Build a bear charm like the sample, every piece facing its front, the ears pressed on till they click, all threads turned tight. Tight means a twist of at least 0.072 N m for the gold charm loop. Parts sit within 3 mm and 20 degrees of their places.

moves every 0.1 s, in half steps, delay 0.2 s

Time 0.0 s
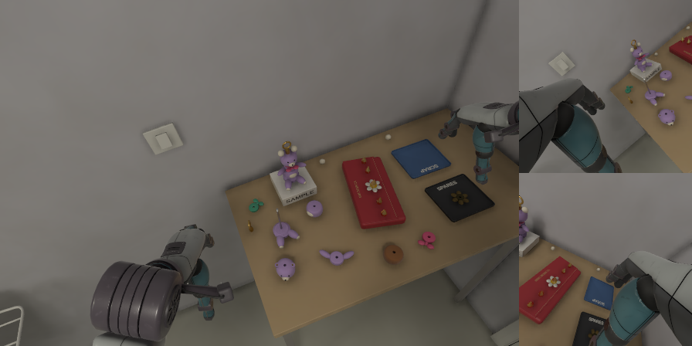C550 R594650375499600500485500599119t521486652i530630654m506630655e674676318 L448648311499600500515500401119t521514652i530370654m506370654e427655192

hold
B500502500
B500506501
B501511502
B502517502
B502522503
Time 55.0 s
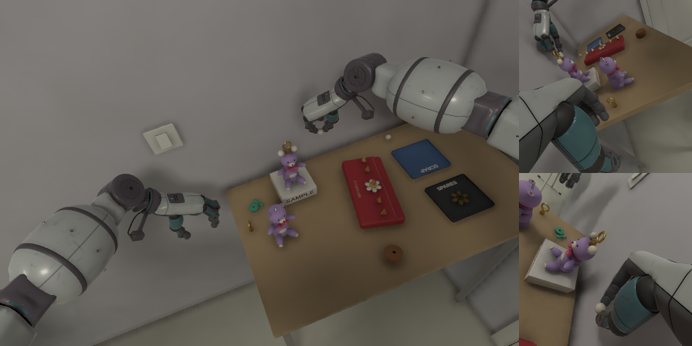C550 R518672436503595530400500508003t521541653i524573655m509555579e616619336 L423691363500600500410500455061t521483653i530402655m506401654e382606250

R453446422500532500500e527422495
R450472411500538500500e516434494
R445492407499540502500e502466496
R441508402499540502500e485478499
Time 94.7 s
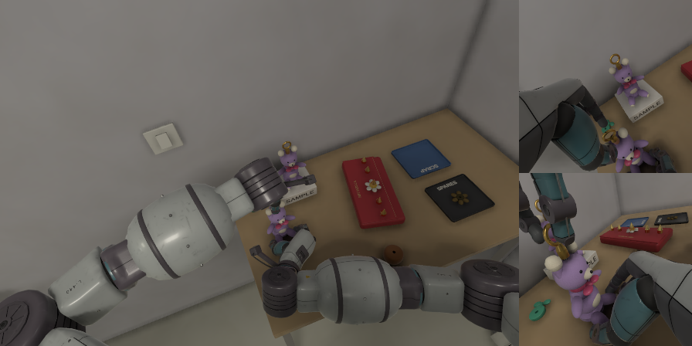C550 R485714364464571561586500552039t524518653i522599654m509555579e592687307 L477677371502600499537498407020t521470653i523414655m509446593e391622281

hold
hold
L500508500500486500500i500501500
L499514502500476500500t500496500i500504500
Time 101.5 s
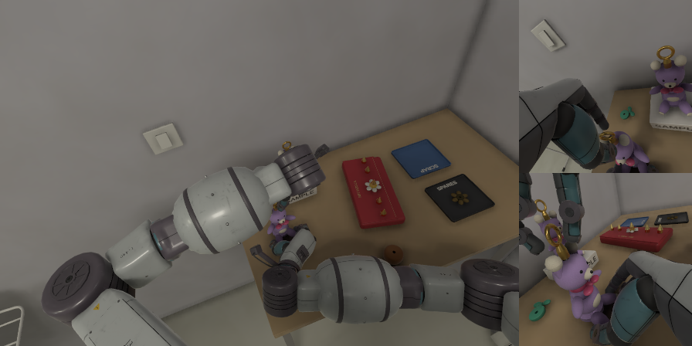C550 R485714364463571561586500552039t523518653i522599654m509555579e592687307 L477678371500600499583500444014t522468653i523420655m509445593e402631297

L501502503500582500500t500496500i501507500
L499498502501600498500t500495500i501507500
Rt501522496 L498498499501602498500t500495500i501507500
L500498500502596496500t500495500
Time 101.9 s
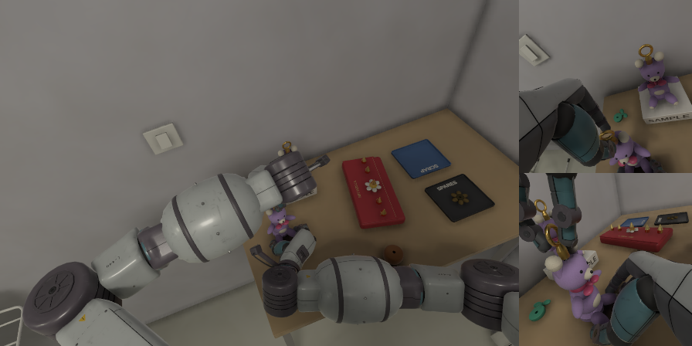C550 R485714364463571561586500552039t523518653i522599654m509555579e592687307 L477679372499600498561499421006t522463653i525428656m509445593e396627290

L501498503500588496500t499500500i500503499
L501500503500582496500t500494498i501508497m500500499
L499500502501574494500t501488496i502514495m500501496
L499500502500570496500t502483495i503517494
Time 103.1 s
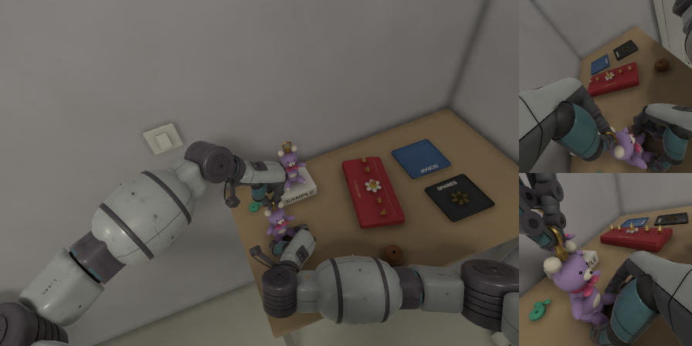C550 R485714364464571561586499552039t523518653i522599655m509555579e592687307 L478678372499600500410499457000t522453652i526439654m509446584e388617274

L500504500497602501500t501493498
L500504500497604501500t501493498i500502499m500500499e557532594
L500504500497602501500t502492498i501503499
L498502499496598503500
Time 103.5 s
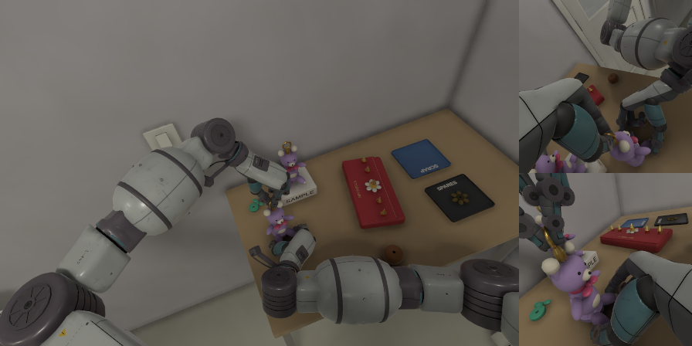C550 R485714364464571561586499552039t523518653i523599654m509555579e592687307 L479678372500600501403500525000t522454652i526441653m509445585e396625289

L498502499496564503500t502490497i501504498m500500498
L499502502498524504500i501506498m500499497
Rt502523497 Lt502489496i501507497
hold
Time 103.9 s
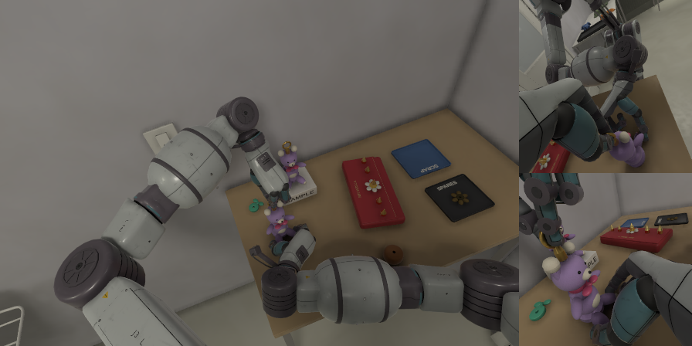C550 R485714364464571561586499552039t523518653i523599655m509555579e592687307 L479678371501600500438501579000t522453652i526441653m509445583e406630304

Lt502488497i501509497m500500499
Lt501497499i501504498
L499504502500498500500t500502501i500501500m500500501
L497504501m500500501
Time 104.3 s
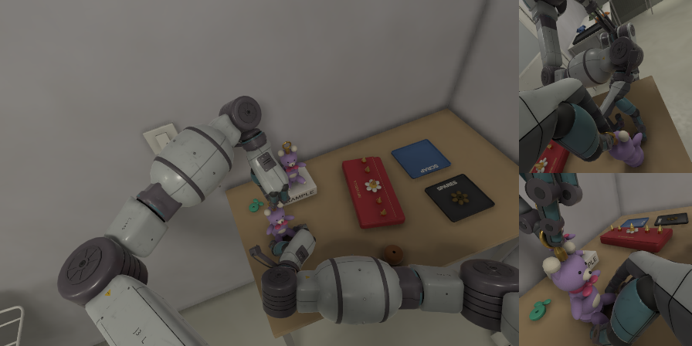C550 R485714364464571561586499552039t523518653i523599655m509555579e592687307 L479678371500600499440500580000t521451651i526439654m509444581e407630305

L497502501500492500500t500503500i500501500
L499504502500458500500i501500500e476488471
L498502504500420500500t501504500i500498501
L495500502500400500500t501508500i499490501m500501503
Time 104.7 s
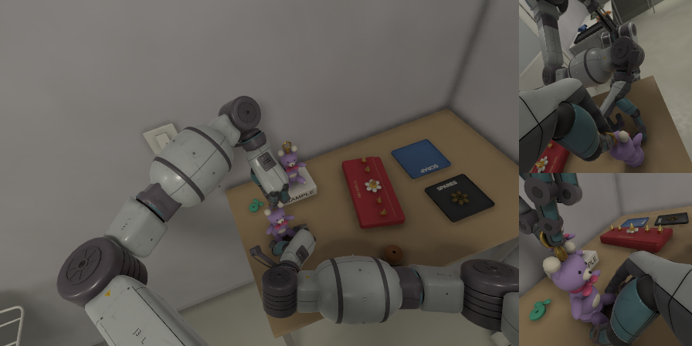C550 R485714364464571561586500552039t523518653i523599655m509555579e592687307 L479678371500600499437500578000t521454652i526439654m509445581e406630304

L495500502500396500500t501513501i497479501m500501506
L496498503501398498500t501518501i496475498m500501508e443460406
L499498502504400497500t500515501i495473496m500500507
L499496502504408497500t500509501i496478496m500500503
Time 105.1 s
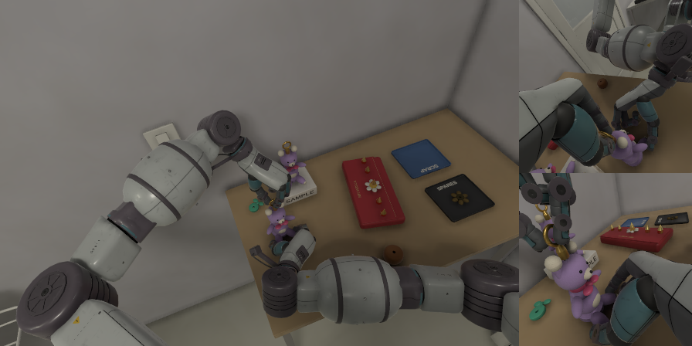C550 R485714364464571561586500552039t524518653i522599654m509555579e592687307 L478678372498600498402498522003t522462652i525431655m509446584e396625290

L498496499504418497500t499502500i499496501m500500503
L498496499503424499500t500499500i501507503
L500498500503430499500t500497500i501511503m500500502
L500498500503432499500t500497500
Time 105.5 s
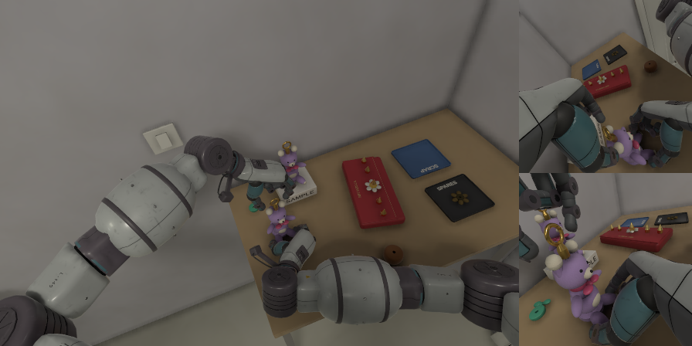C550 R485714364464571561586500552039t525518653i522599654m509555579e592687307 L478678372499600498411498455031t522476653i521403652m509446591e388618274

L500500500503432499500t500497500i500503500
L500500500503432499500t500497500
L500500500502432501500t500497500
L500498500502430501500
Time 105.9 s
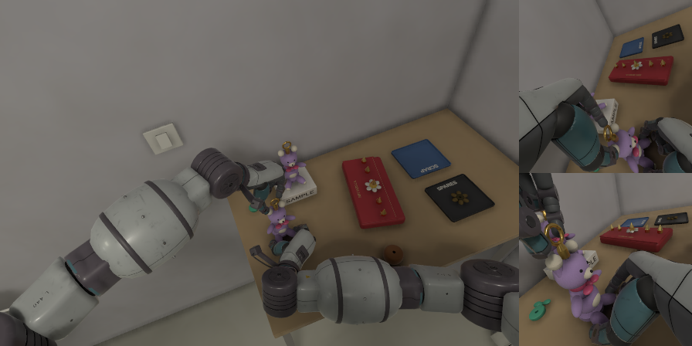C550 R485714364464571561586500552039t525518653i522599654m509555579e592687307 L477677372499600498445498417022t522472653i522413655m509446592e386615268

L500498500502422501500
L500500500501414503500e523524558
L501500498501408503500
L500498500501402503500
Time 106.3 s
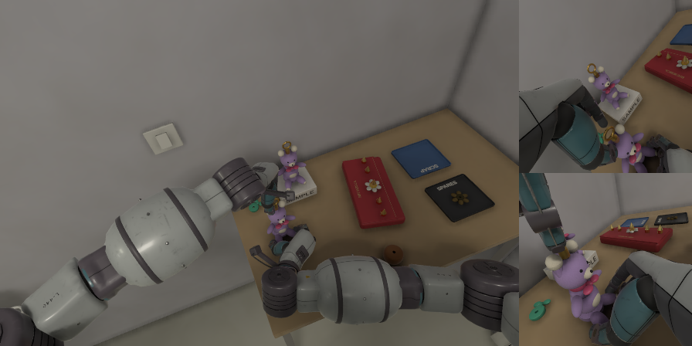C550 R485714364464571561586500552039t525518653i522599654m509555579e592687307 L477677372500600499496499400019t522470653i522414655m509446592e387617272

L501500498501424503500
L502500501500464504500
hold
hold
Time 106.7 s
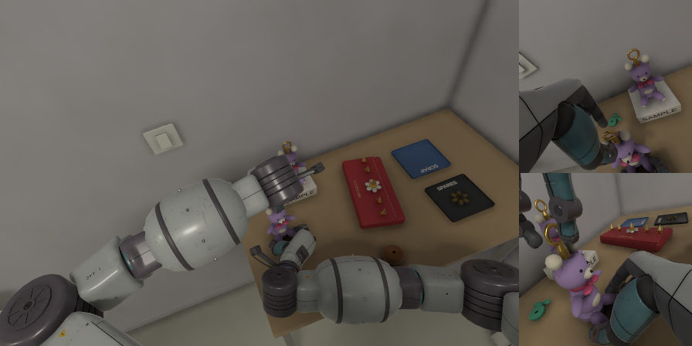C550 R485714364464571561586500552039t525518653i522599654m509555579e592687307 L477677371501600500557499418019t522470653i522414655m509446592e394625287

hold
hold
L502506501t500498500i500502500
L504508502500502500500t500495500i501505500
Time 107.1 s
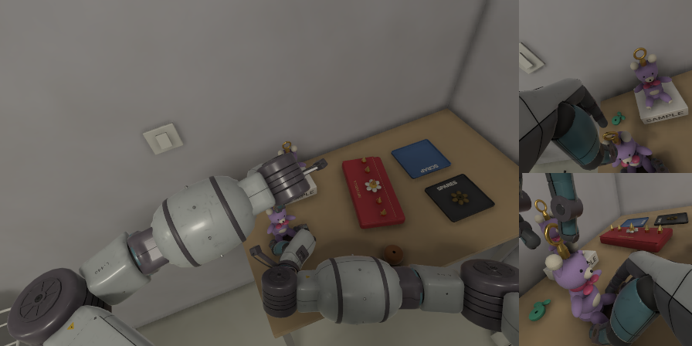C550 R485714364464571561586500552039t525518653i522599654m509555579e592687307 L477677371500600499560500420019t522470653i522414655m509446592e396626289

L502506501
L500502500500504500500t499495500i500505500
Lt499496500i500504500
L500500500500510500500t499496500i500504500
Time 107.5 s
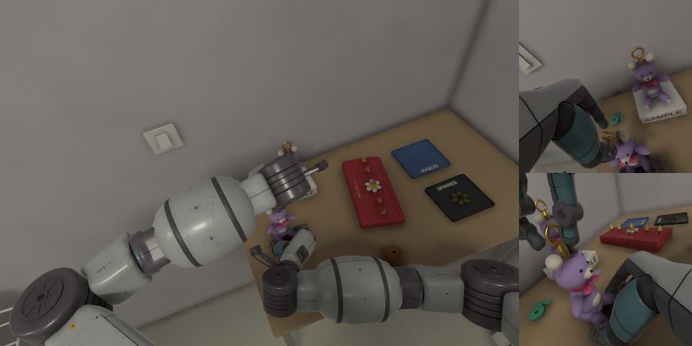C550 R485714364464571561586500552039t525518653i522599654m509555579e592687307 L477678372500600499559500419014t522466653i523418655m509446592e396626289

L501500503498544499500t500496500i500505500
Rt499522496 L501500503498580499500t500495500i500505500
L500500500501592498500t500495500i500505500
L498500499502590496500t500495500i501505500
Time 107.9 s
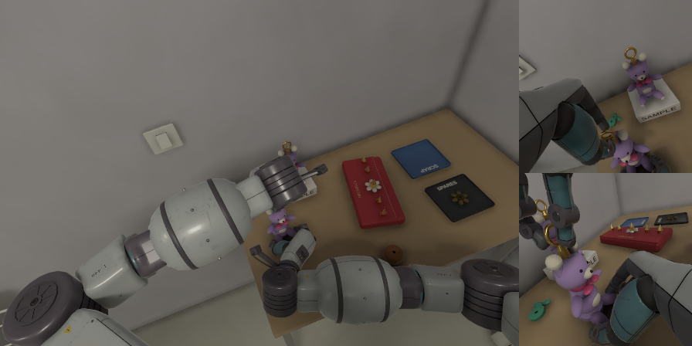C550 R485714364464571561586500552039t525518653i522599654m509555579e592687307 L478679372499600498546499411007t521461653i523422655m509446592e394625285

L499498502502584496500t500495500i501505500
L500498504500574496500t500501500i501505500
L500500504500570496500i501505500
L501500503500568496500t500497499i500501499
